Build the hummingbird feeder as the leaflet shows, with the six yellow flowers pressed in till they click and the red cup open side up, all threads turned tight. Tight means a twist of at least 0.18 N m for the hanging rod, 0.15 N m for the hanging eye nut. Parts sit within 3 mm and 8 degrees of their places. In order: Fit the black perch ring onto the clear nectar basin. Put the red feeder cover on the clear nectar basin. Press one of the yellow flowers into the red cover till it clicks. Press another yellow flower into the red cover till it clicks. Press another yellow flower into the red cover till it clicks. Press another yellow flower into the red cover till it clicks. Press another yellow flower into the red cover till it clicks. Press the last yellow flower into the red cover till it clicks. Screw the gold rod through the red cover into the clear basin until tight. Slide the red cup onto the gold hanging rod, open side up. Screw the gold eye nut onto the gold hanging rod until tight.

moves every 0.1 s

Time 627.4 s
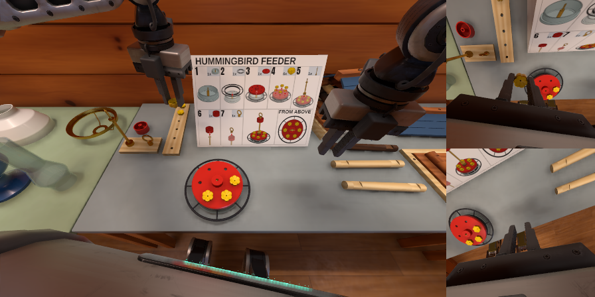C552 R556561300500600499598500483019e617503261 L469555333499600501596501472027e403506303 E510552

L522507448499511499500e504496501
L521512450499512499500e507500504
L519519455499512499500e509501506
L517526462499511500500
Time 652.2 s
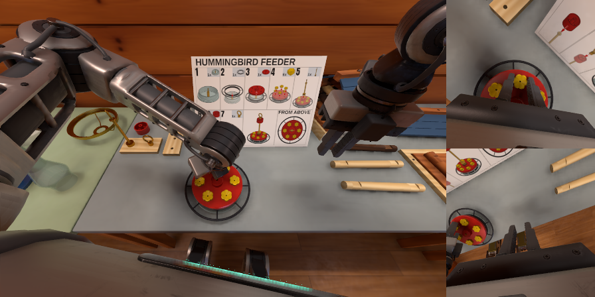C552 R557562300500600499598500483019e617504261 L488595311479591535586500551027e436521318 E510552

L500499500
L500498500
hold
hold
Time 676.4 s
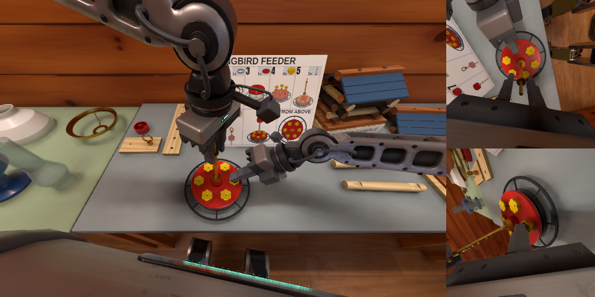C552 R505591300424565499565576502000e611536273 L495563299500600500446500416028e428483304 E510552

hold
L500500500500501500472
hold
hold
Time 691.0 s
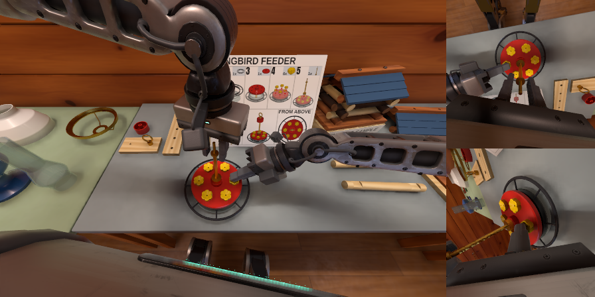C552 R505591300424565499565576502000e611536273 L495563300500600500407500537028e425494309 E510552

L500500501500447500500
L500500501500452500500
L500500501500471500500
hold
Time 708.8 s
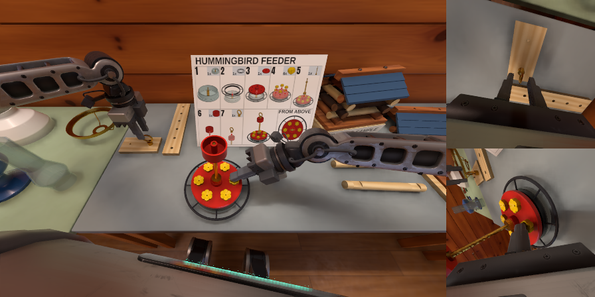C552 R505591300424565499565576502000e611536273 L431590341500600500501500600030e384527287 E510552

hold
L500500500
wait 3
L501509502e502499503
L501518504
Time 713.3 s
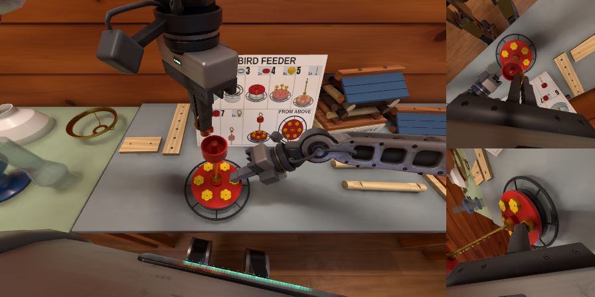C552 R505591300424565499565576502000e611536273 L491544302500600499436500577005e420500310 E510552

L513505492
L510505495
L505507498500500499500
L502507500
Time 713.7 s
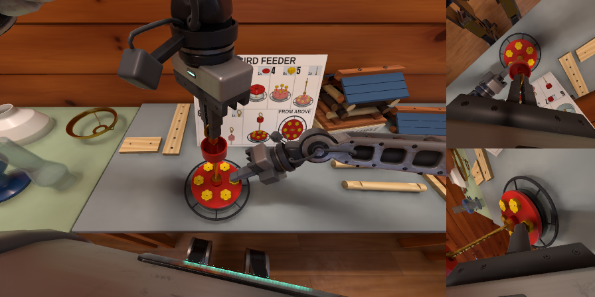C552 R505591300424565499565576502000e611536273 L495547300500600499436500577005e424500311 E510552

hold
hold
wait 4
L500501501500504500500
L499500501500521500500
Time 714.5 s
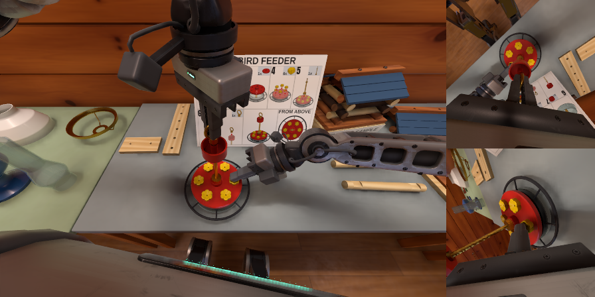C552 R505591300424565499565576502000e611536273 L495547300500600500437500578005e424500311 E510552

L499500501500540500500
L500501501500549500500e502509504
L501501500500550500500
L500501500500551500500
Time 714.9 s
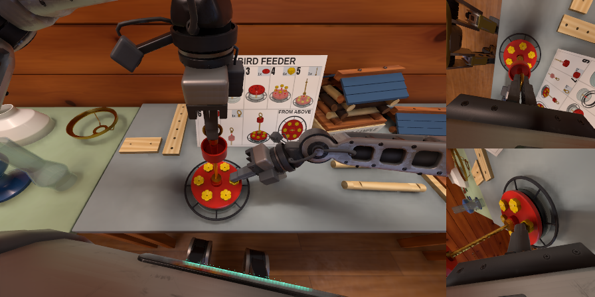C552 R505591300424565499565576502000e611537273 L494547300500600500507500600005e424504313 E510552

L500501500500551500500
L500501501500551500500e502507502
L500501501500551500500e499498499
L499500503500551500500
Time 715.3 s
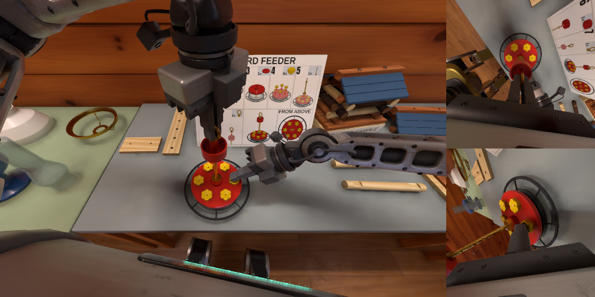C552 R505591300424565499565576502000e611537273 L495547300500600500573500568005e425507314 E510552

L499500503500551500500e499501500
L499500503500551500500e499498499
L499500503500550500500
L499500503500550500500e499500500
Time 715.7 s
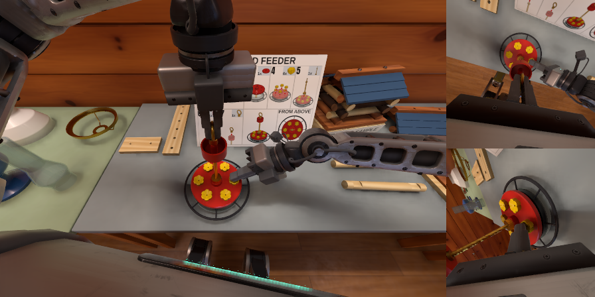C552 R505591300424565499565576502000e611536273 L495547300500600500600500500005e425507314 E510552

L499500502500551500500e498497499
L499500502500551500500
L499500503500551500500e498498499
L499500503500551500500
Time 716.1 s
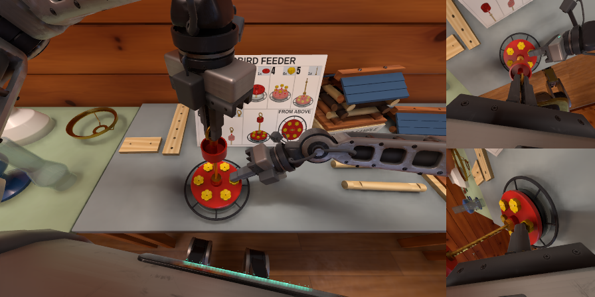C552 R505591300424565499565576502000e611537273 L495547300500600500572500431005e425507314 E510552

L498500503500550500500e500505501
L498500503500551500500
L498500503500547500500
L499499503500530500500e501504501
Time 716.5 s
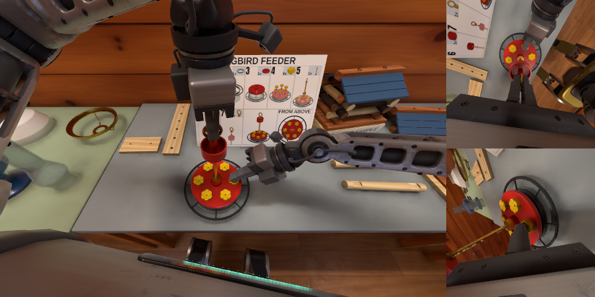C552 R505591300424565500565576502000e611537273 L495547300500600499512499401005e426511315 E510552

L499497503
hold
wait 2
L499499502
L499500501500499500540
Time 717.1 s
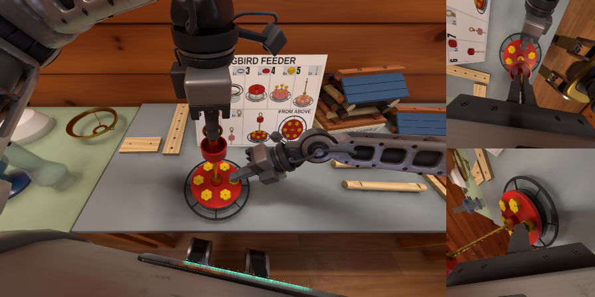C552 R505591300424565500565576502000e611536273 L495547299500600499507499400005e426511315 E510552

hold
L500500501
L501500501500500500500
L501501500500496500500
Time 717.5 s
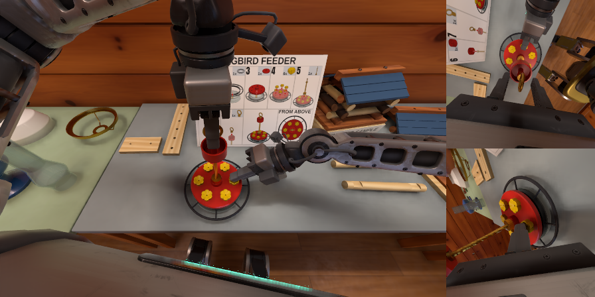C552 R505591300424565499565576502000e611536273 L495547300500600500507500400045e427510315 E510552

L500501500500478500500
L500500501500458500500
L500500501500447500500e496487496
L500500501500445500500
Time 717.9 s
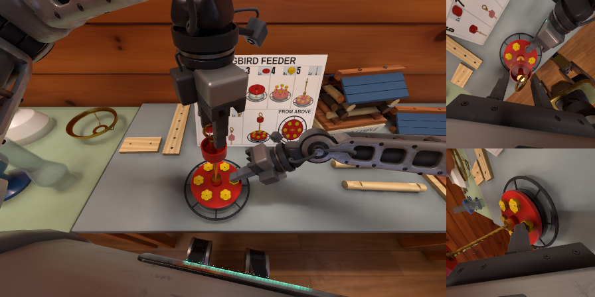C552 R505591300424565499565576502000e611536273 L495547300500600500547500412045e426507314 E510552

L499500501500445500500
L500500500499446500500e496487495
L500500500499446500500
L500501501500445500500
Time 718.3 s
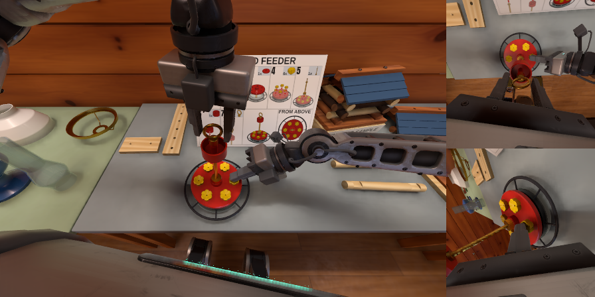C552 R505591300424565499565576502000e611537273 L495547299500600500598500482045e424502312 E510552

L500501501500445500500e498487494
L500500501500446500500
L500500501500446500500
L500500500499445500500e499485493
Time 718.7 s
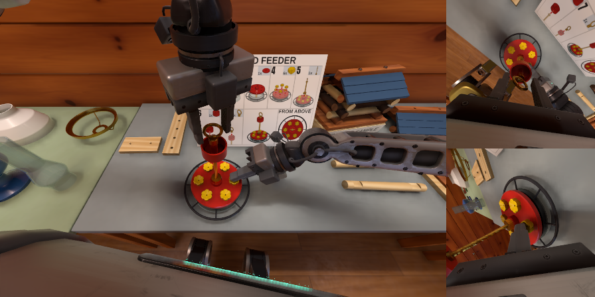C552 R505591300424565499565576502000e611536273 L495547300500600500581500559045e423496310 E510552

L500500500499445500500
L500500501500445500500
L500501501500446501500
L500500501500446501500e501484491
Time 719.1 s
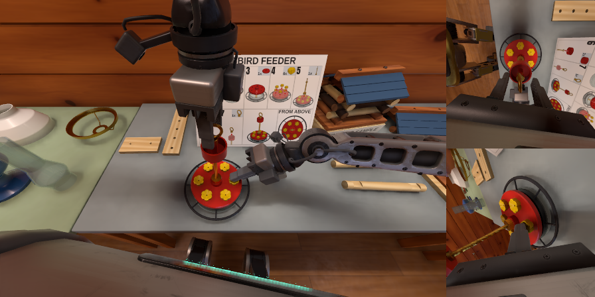C552 R505591300424565499565576502000e611536273 L495547300500600499514501599045e423491307 E510552

L501500501500445500500
L500500501500445500500
L500500500500446500500
L500500500500446500500e502482489
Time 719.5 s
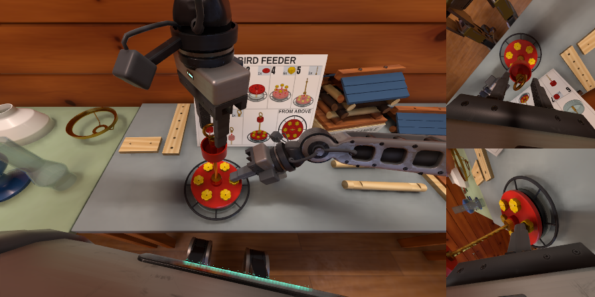C552 R505591300424565499565576502000e611536273 L495547300500600500438500578045e423484303 E510552

L500500500500446500500
L500500501500445500500
L500501501500445501500
L500500501500446501500e505483486
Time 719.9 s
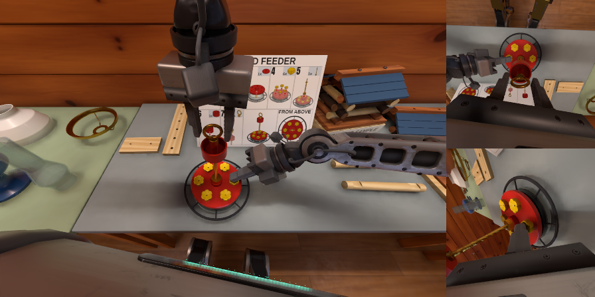C552 R505591300424565499565576502000e611537273 L495547300500600500400500509045e424478298 E510552

L500500501500446500500
L500500501500445500500
L500500500500445500500
L501500500500449500500e509482483
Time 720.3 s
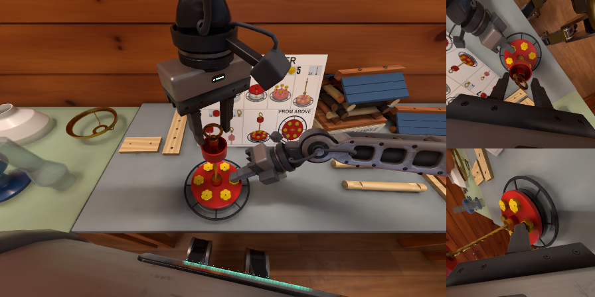C552 R505591300424565499565576502000e611536273 L495547300500600500418500443045e426470292 E510552

L500500501500468500500
hold
L500501501
hold
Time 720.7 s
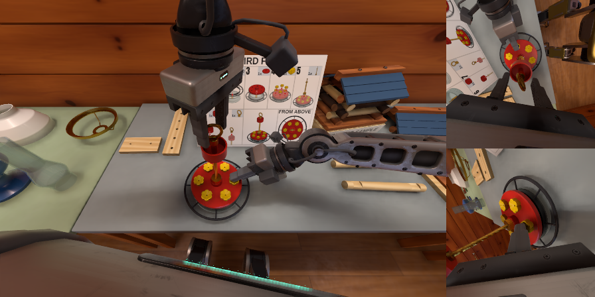C552 R505591300424565499565576502000e611537273 L495547300500600500446500416045e428467289 E510552

L500500500500500500460
L500500500500500500460
L500500501500500500462
hold
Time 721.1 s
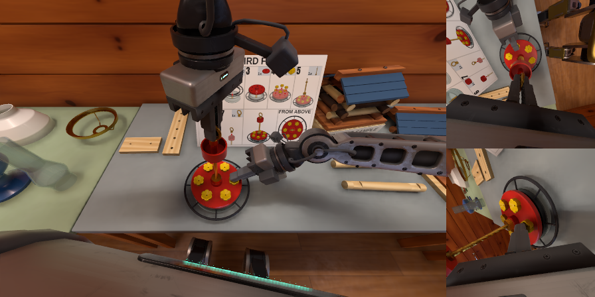C552 R505591300424565499565576502000e611537273 L495547299500600500446500416005e428467289 E510552

hold
hold
L500501501500512500500
L500501501500534500500
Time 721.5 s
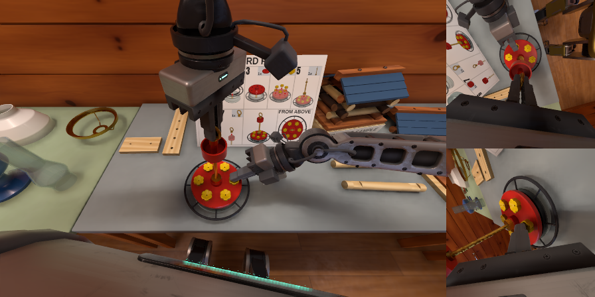C552 R505591300424565499565576502000e611537273 L495547299500600500435500424005e428468290 E510552

L500501501500550500500
L500501501500554500500
L500501501500555500500
L500501501500555500500e496516513
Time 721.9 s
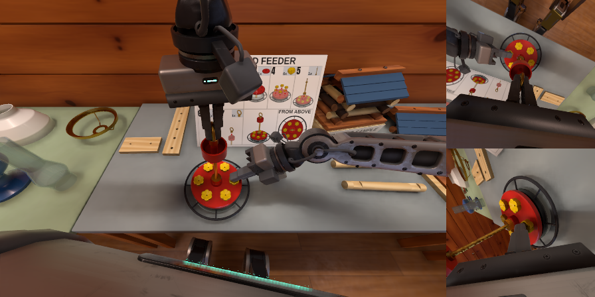C552 R505591300424565499565576502000e611537273 L495547299500600500400500494005e425475297 E510552

L500501501500555500500
L500501501500555500500
L500501501500555500500
L500501501500555500500e498515510
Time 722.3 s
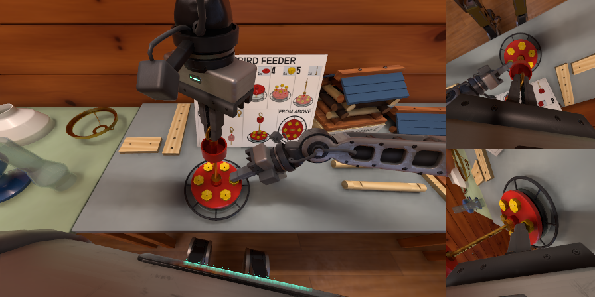C552 R505591300424565499565576502000e611536273 L495547299500600500426500568005e423482302 E510552

L500501501500556500500
L500501501500556500500
L499501501499555500500e499514509
L499501501499555500500
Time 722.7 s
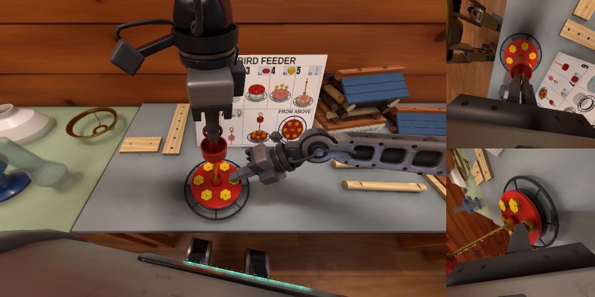C552 R505591300424565499565576502000e611537273 L495547299500600500499500600005e423489306 E510552

L500501501500555500500
L500501501500555500500
L500501502500555500500e500513506
L499501502500555500500
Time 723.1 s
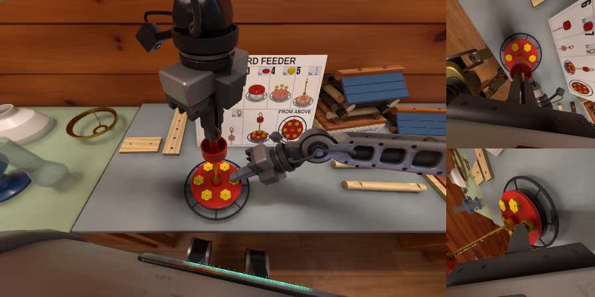C552 R505591300424565499565576502000e611536273 L495547299500600500572500569005e423495309 E510552

L500501502500555500500
L500501502500556500500e501513506
L500501502500556500500
L500501502500555500500
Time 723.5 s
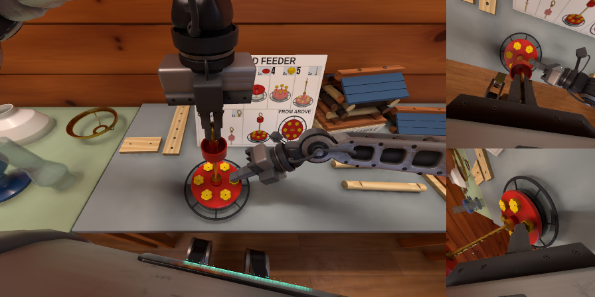C552 R505591300424565499565576502000e611537273 L495547299500600500600500495005e424501312 E510552

L500501502500555500500
L500501502500555500500e502511504
L500501502500555500500
L500501502500555500500
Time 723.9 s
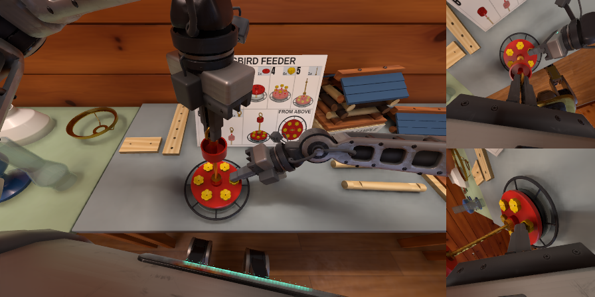C552 R505591300424565499565576502000e611537273 L495547299500600500565500424005e425506314 E510552

L500501502500556500500
L500501501500556500500e503510503
L500501501500543500500
L500501501500521500500
